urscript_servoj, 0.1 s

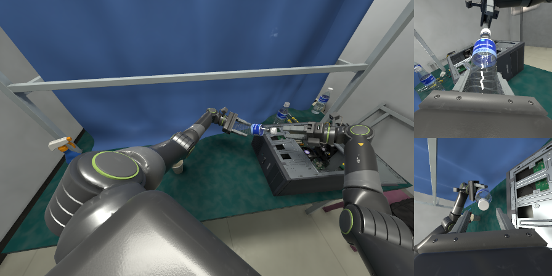R joints 59 4 47 -107 86 167, 686 32 293, -1 91 -41, 50 -35 -80, 61. L joints 45 25 39 101 -83 65, 691 211 208, 26 -95 -19, -91 -17 -37, 57. Torso joints 745. Camera 123 50 707, 56 42 -71, 60 -80 0
servoj([1.0290, 0.0695, 0.8151, -1.8614, 1.5018, 2.9147]) # right
rq_move(114) # right
servoj([0.7798, 0.4315, 0.6741, 1.7594, -1.4558, 1.1273]) # left
rq_move(123) # left
set_torso([0.745])

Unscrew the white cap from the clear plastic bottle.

servoj([1.0269, 0.0704, 0.8188, -1.8611, 1.5036, 2.9158]) # right
servoj([0.7779, 0.4309, 0.6788, 1.7599, -1.4548, 1.1297]) # left
rq_move(131) # left
